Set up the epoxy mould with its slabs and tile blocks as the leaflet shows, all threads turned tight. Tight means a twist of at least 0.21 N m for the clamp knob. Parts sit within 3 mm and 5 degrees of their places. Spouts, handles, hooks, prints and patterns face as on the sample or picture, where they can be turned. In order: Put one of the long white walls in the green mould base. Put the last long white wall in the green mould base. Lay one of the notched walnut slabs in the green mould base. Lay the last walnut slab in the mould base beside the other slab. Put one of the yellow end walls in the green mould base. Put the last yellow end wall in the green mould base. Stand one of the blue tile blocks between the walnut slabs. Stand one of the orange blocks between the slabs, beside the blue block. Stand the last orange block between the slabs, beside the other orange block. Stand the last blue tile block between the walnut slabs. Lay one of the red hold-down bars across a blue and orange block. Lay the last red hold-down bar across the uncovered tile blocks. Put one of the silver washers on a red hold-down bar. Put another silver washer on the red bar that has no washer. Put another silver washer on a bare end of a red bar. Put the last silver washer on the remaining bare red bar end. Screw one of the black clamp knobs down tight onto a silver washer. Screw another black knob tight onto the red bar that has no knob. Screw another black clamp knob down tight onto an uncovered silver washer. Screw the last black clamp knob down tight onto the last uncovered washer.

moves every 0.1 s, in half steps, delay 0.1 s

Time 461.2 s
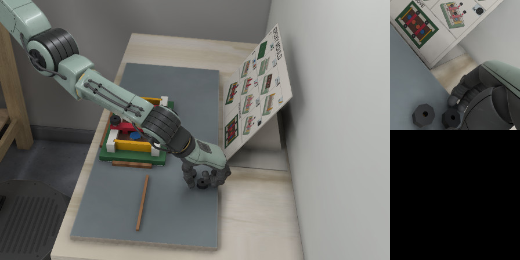C539 R517716454500600501596500527039t520526649i531584650m508585650r487548580e420643488

Rt500506500i500494500m500494500
Ri500494500m500494500
Rt500505500i500493500m500494500
Rt500502499i500498499m500499499
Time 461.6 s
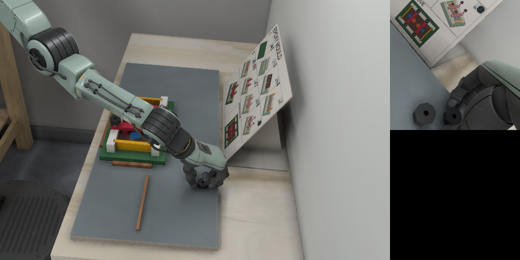C539 R517716453500600500596500527027t520532649i531577651m508578650r487548580e420642488

Rt500508497i499496498m500497498r500500499
Rt501515496i499494497m500495497r500500496
Rt501518496i499492498m500493498
Rr500500496
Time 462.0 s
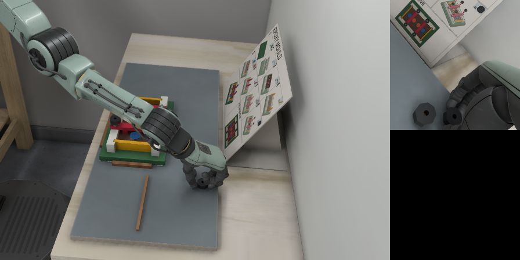C539 R517716454500600500596500527024t519533648i531576650m508577650r487548578e420642488

Rt502516496m500493497r500500497
R500496500r500500497
R500476500i498491497r500500497
R499452502r500501497
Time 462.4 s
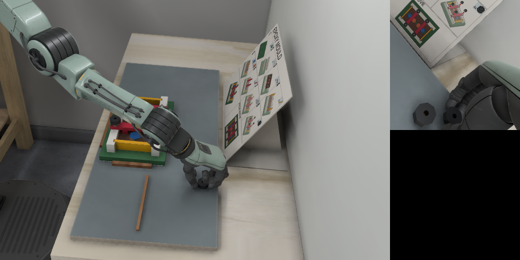C539 R517716453500600500596500527023t520534649i531576650m508577650r487548574e420643488

R499424504
R496408509500498500500r500501497
R488422527499496502500
R478446547499494502500
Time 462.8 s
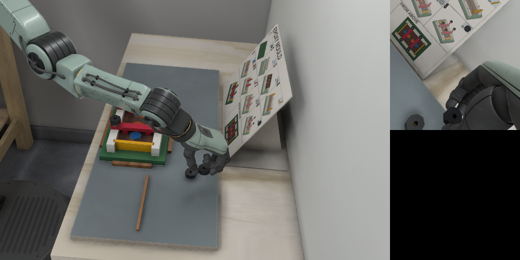C539 R516698455500600500596500528023t520534649i531576650m508576649r487550570e417648491

R472464562502492501500i499492498r500501498
R464482578502490501500
R457496593501490503500
R454502600501488503500
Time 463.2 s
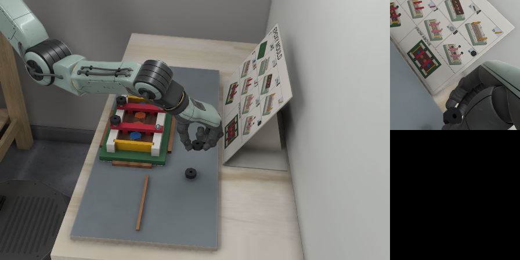C539 R511692467501600500594500533023t520534649i531576650m508577649r487550568e413657497

R453502602502488501500
R453502602502488501500
R454502600501488503500
R454502600501488503500
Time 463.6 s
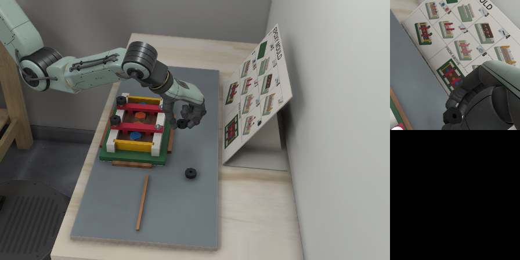C539 R500692489501600499591499540023t520534649i531576650m508577649r487551567e404669509

R454502600501488503500
R454502598501486503500
R459506587502488501500
R474518558502492501500
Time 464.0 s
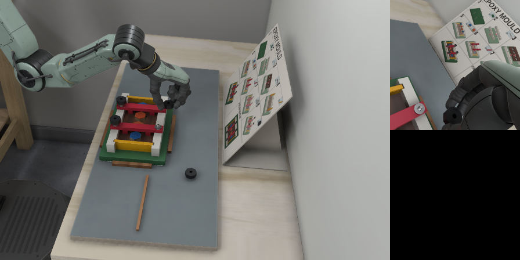C539 R490692511500600499587500549023t520534649i531576650m508577649r487551567e396677519

R486524531
R495518513
hold
R499502502
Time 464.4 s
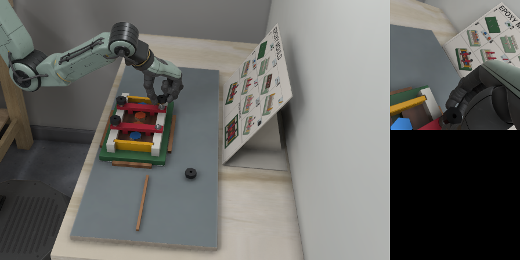C539 R486696519500600499586500551023t520534649i531576650m508577649r487551567e391680523

R499500502502500501500
R500500500
hold
hold
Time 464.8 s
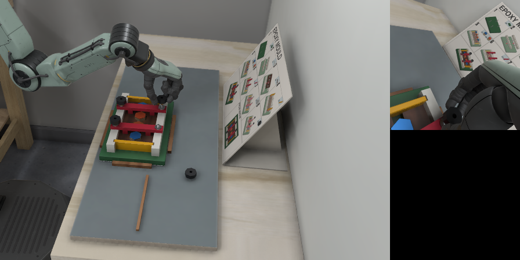C539 R486696520500600500586500552023t520534649i531576650m508577649r487551567e391680523

R500506500
R500512500
R500512500
R500510500
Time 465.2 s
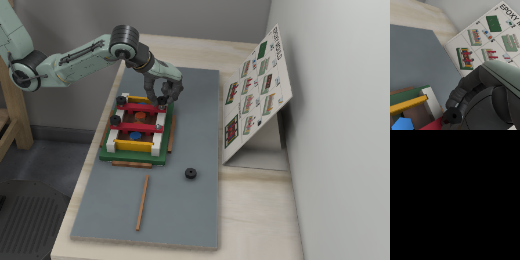C539 R486697520500600500586500552023t520534649i531576650m508577649r487551567e390680523

R500508500
R500504500
Rt503516496m499493498r500501500
hold
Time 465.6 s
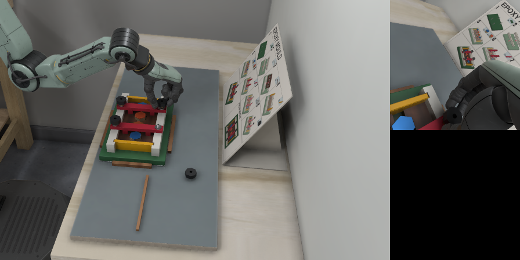C539 R486699520500600500586500552023t520534649i531576650m508577650r487551567e390680523

hold
Rt501508498i499496499m500497499
R500500500t499500500i500499500m501500500r500499500
Rt500499500i500501500m501501500
hold
Rt500499500i500501500m500501500
R500498500i500501500m500502500
R505494504t500495500i500506500m500505500r500500501
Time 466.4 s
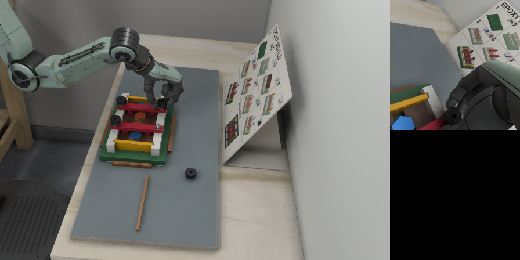C539 R486699520500600500586500552027t520532649i531578650m508578650r487551567e390680523

R509488510t500495500i500508500m500507500r500499506
R509490533i500506500m500505500r500497507
R512496554t500499500r500498508
R532500546t500502499r500499506
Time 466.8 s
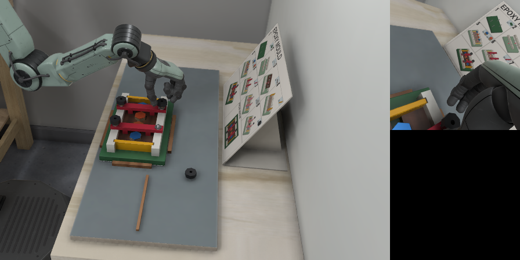C539 R487697524500600500586500552043t519523649i531585650m508585650r487548574e391680525

R554500522r500500505
R555500484t499505499
R540500451t495505499
R504500438
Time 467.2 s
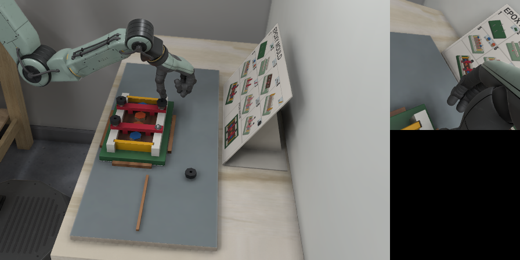C539 R496697528499600500586501551039t524528648i531585650m508585650r487548579e397677525

R467500447t495498500
R444500479
R441500516t499494501
R463502546t502495501
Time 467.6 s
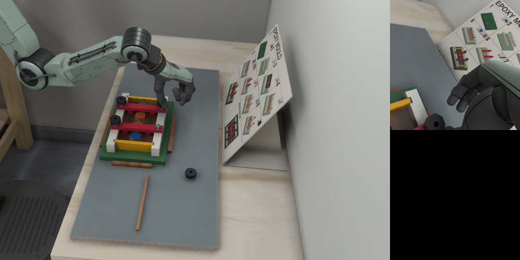C539 R492697518500600500586500551035t515531647i531585650m508585650r487548579e395677522

R495504560t505498501
R531502548t506502501
R555502523t505505500
R557502485t501507500
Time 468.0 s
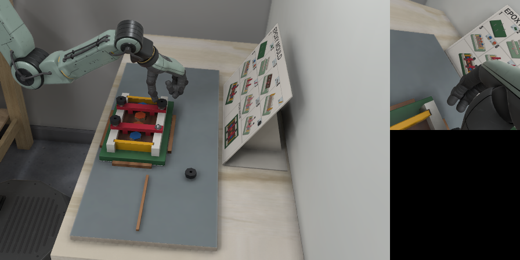C539 R489697528500600500586500551046t520521649i531585650m508585650r487548579e392679526

R541502453t497507499
R504500439t494502500
R467500447t494498500
R444500479t496494501
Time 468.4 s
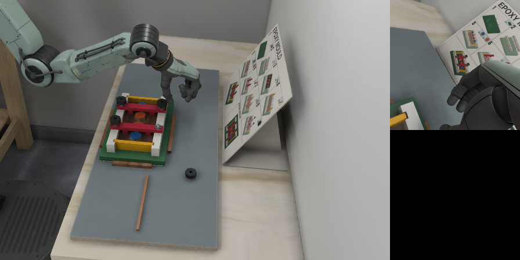C539 R497697520500600500586500551032t520535648i531585650m508585650r487548579e397676522

R441500514t499492501
R463502546t503493501
R490502560t505497500
R503502542t506501500
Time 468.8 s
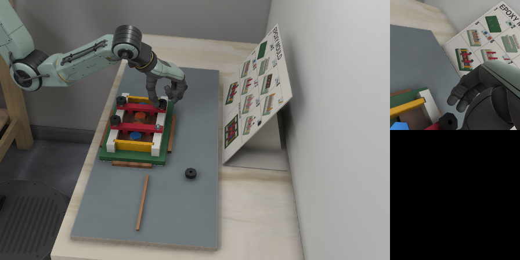C539 R487697522500600500586500551042t514524649i531585650m508585650r487548579e391680524

R505502515t504503500
Rt502503500
Rt500503500
hold
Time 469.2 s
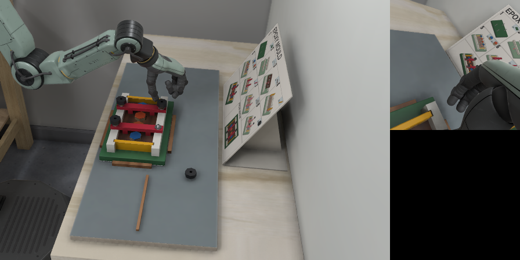C539 R488698528500600500586500552041t520525649i531585650m508585650r487548579e391680526

hold
R529500507
R555500508
R553500484
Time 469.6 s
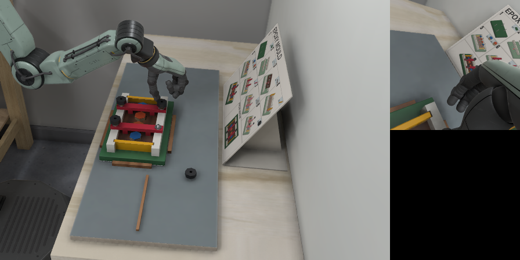C539 R492698529500600500586500551040t523526649i531585650m508585650r487548579e395678526

R537502454t495502500
R503500441t494499500
R467500447
R444500479t497495500
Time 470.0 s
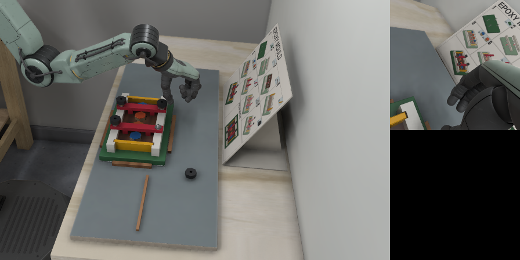C539 R498698522499600500586500552034t520532648i531585650m508585650r487548579e399675523

R442500517t500494501
R465502547
R496502561t504498501
R531502548t505502500
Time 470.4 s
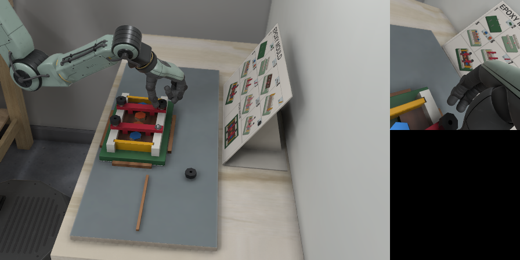C539 R487698524500600500586500551044t515522649i531585650m508585650r487548579e391680525

R555502523t504506499
R557502485t501508499
R540500455t497507499
R505500440t493502499
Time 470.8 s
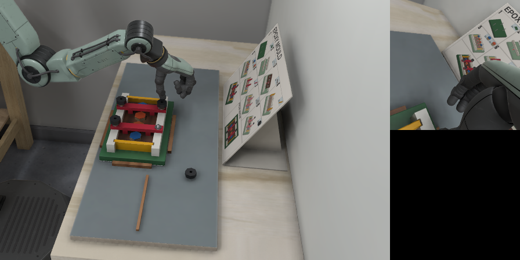C539 R496698528499600500586501551039t526527649i531585650m508585650r487548579e397677525

R469500446t494498500
R446500480
R442500517t499493501
R463500546t502494501
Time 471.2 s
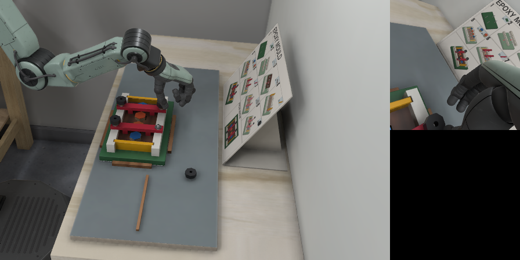C539 R492698518500600500586500551034t516532648i531585650m508585650r487548579e395678522

R496502562t505497501
R532502551t506501501
R557502526t507507500
R559502490t506515499
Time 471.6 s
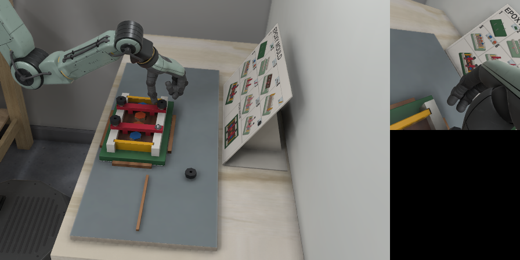C539 R489698527500600500586501551052t516514649i531585650m508585650r487548579e392679526

R550502463t501508499i500499499
R532492461t494513499i499497499m500498499r500501499
R508482469r500501497
R459486478t490511500i499499500r500500496
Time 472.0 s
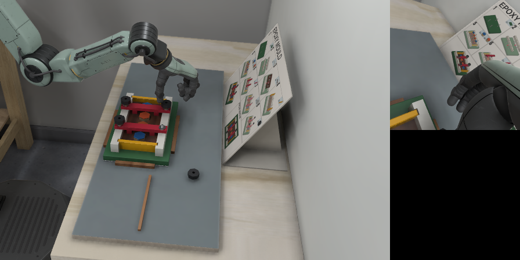C539 R497696523498600500586501551055t530510649i531584650m508585650r487548579e400675523

R420494487t498509500r500500496
R436498495t499508499i500499499m500499499r500500497
R476498502t499502500i501504501m500503501r500500504
Rt499503500i501504501
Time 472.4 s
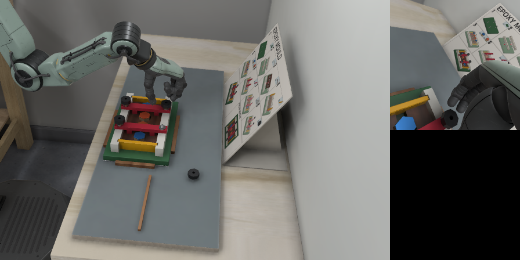C539 R486694520501600500586499551039t520524648i530582649m508583649r487549574e391679523

hold
Rt500502500i500501500
Rm500501500
hold
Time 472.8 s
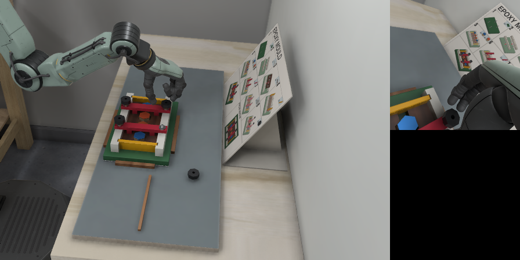C539 R486695520500600500586500552042t520526649i531586650m508586650r487549579e392679523

hold
R506494500
R509488499
R513492499
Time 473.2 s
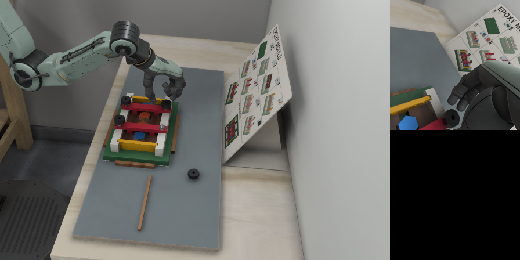C539 R486694520500600500586500552042t520526649i531586650m508587650r487549579e392679523

R515500499
R511502500
R506502500
hold
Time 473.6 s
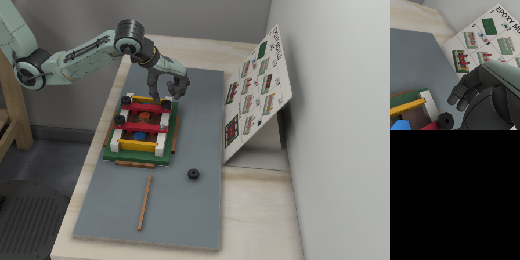C539 R489693520500600500586500552042t520526649i531586650m508587650r487549579e395678522

hold
hold
R498518499500472500500
R498534499500446500500
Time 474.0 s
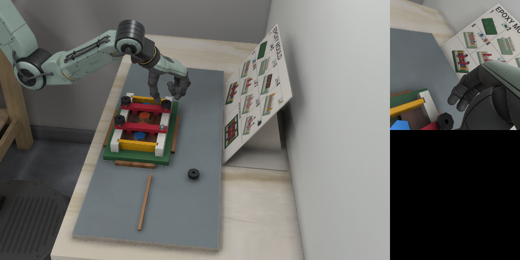C539 R489693520500600500586500552042t520526649i531586650m508587650r487549579e395678522

R501530498500438500500
R500518500500442500500t500502500i500497500m500498500
R500508500500464500500t500505500i500494500m500495500
Ri500494500m500495500
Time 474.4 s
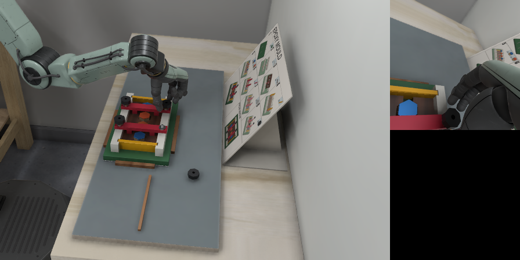C539 R489699520500600500556500583041t520526649i531586650m508586650r487549579e401673518

Rt500504500i500494500m500494500
Rt500504500i500494500m500494500
R500502500i500494500m500494500
Rt500501500i500494500m500494500
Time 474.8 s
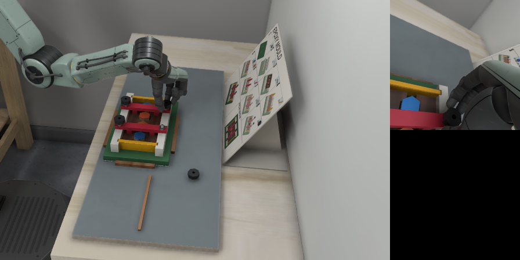C539 R489700520500600500552500586029t520531649i531578650m508579650r487549579e402672518

Ri500498500m500499500
R500500500500504500500t501516496i499492497m499493497r500500499
R498500499500520500500t503532489i497485494m499487493r500500496
R498500499500540500500t505543482i497479491m499481490
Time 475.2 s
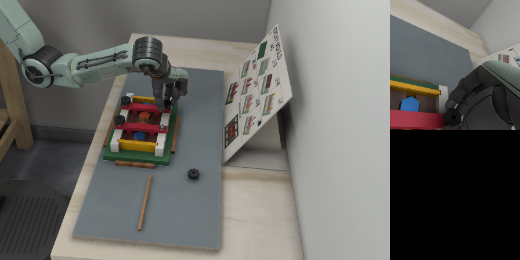C539 R489700520500600500553500585025t520532649i531575650m508576650r487549579e402673518

R500500500500560500500t505541483i497480492r500500496
R503500499500576500500i497480493m499480491r500500497
R503498499498580499500t509540483m498478490r500500497
R503500499498580499500t512540483i496483493r500501497
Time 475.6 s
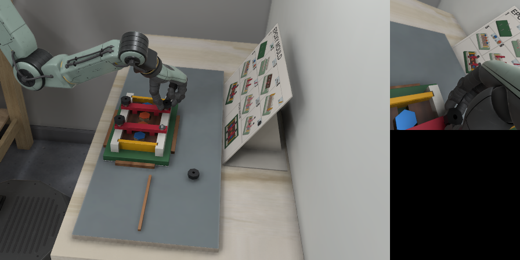C539 R489700520499600500583500555021t514535648i532572649m509577650r487549574e393679522

R501500496498580499500
R500500496498578499500t515540483r500501497
R500500496500578500500
R500498496500578500500t518540483m498476489r500501497
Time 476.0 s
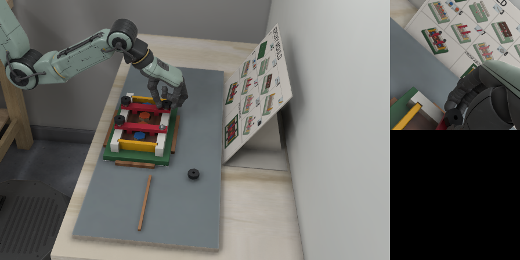C539 R489700520500600500600500499020t511536647i532570649m509578650r487550571e385683530

R500498496497574501500
R500498496497562501500t522539484r500501498
R498498495499550502500
R498498495499536502500t525539483i495485494m496475488r500501499
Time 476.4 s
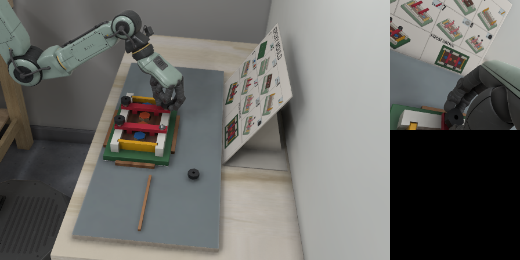C539 R490700520501600500586500449018t508537646i533569648m511578650r487551568e385683535

R498498495499524502500
R497498497499514502500t527539483m496474488
hold
Rt527540482
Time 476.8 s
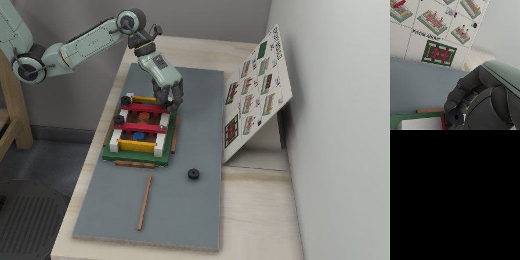C539 R490700520501600500576499435018t509537647i532569649m510578650r487552567e387682537

hold
Rt517529490i496489496m498481492
R498498495t506509498i499497499m499494498
R498496495t499500500i500501500m500499500
Rt500499500m500501500
Ri500501500
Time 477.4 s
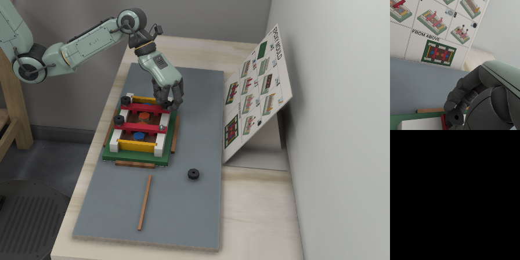C539 R490700520500600500575499434021t508535647i533570649m509580651r487552567e387682537

R497498497t501500500i500501500
Rt501498500i500503500m500503500
Rt505493500i499511500m500506499r500498504
Rt509490501i499516500m499509499r500497507
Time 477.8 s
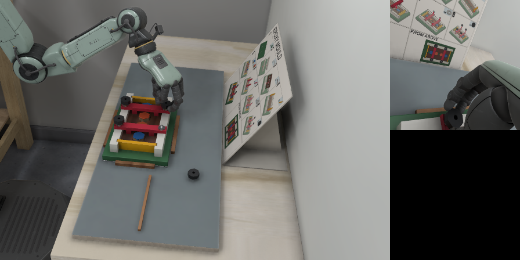C539 R490699520500600500575499434025t509533647i534573649m509582651r487552567e387682537

Ri497518499r500498509
Rt505496501i498508500m499503500r500499507
Rt503499501i499501501m500499500r500500505
Rm500498500r500500503
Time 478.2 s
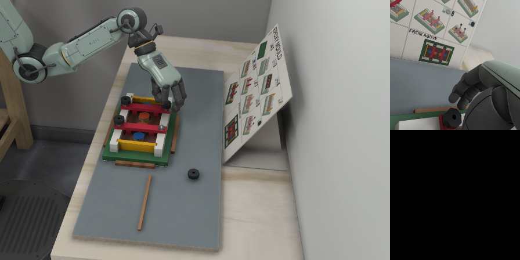C539 R489699519500600500575500433046t517524648i531590649m508590650r487549577e388682537

hold
hold
R500488500
R500466500i500499500r500500501
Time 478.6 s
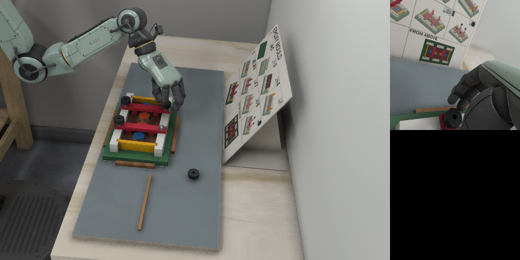C539 R489699520500600500575500433044t519525649i531588650m509588650r487549579e388682537

R508460479500494500500
R520470446500484500500
R530484420502476501500
R535494406500472500500
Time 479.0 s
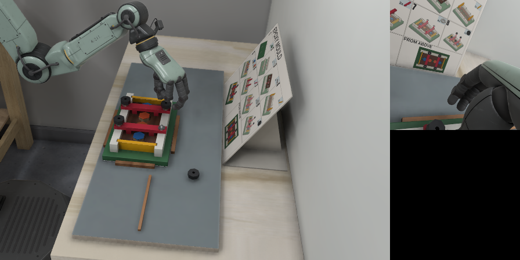C539 R492692512500600500580500440044t519524649i531587650m509588650r487549580e392680534

R535500402500472500500
R535500402501472498500
R536498405501470498500
R536500405499470497500
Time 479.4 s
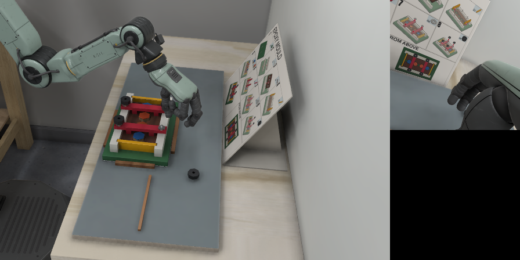C539 R500692491499600500591501459044t519524649i531587650m509588650r487549580e398676523

R537502403499472497500
R537506403501472498500
R532524416501474498500
R524552436499480497500
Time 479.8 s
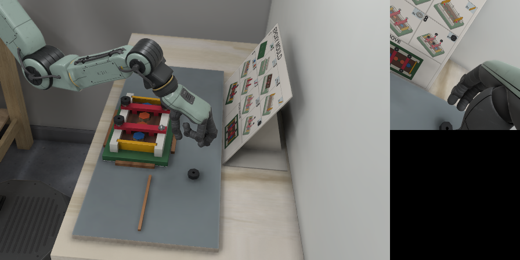C539 R508693469499600501598501480044t519524649i531587650m508588650r487549580e406667509

R514562463499488497500
R505554487
R500536500498500499500
hold
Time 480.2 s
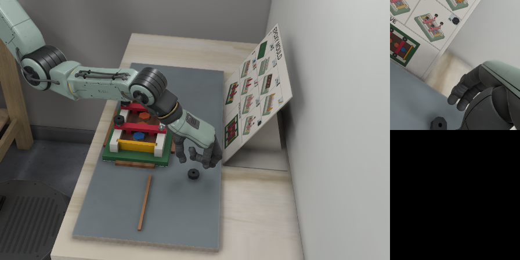C539 R511705462499600500599501488044t519524649i531587650m508588650r487549580e407664503

hold
hold
R500522500
R500540500
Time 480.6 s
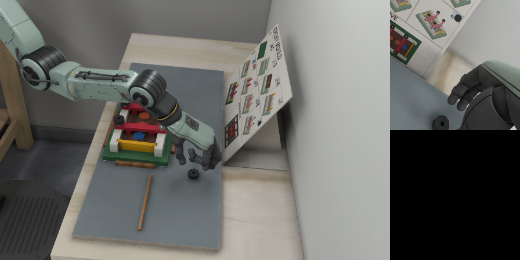C539 R511706462500600500599500487044t519524649i531587650m508588650r487549580e407664503

R500546500
R503540499t500502500i500498500m500499500
R500528500t500505500i500495500m500495500
R500514500i500495500
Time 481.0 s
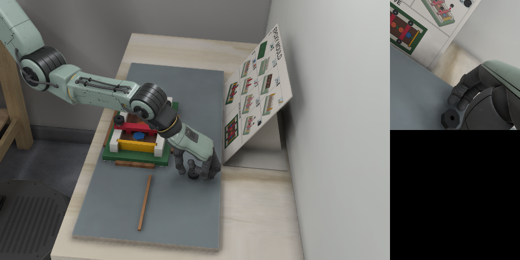C539 R511716462499600500599501488040t519526649i531585650m508586650r487549580e406665504

Rt500505500i500495500m500495500
Rt500505500i500495500m500495500
Rt500505500i500495500m500495500
Rt500506500i500495500m500495500
